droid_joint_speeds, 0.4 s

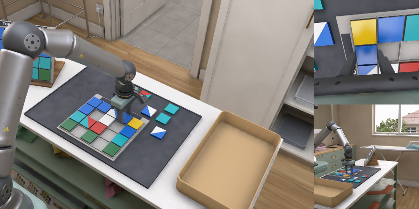R joints -20 40 -35 100 30 49 62, 568 -48 894, 0 0 -100, -100 0 0, 45. Torso joints 509. Base. Camera -135 -557 1818, 63 33 -70, 53 -85 7

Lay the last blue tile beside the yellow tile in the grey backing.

[0.00, 0.00, 0.00, 0.00, 0.00, 0.00, 0.01, 0.45, 0.000, 0.000, 0.000, 0.000]
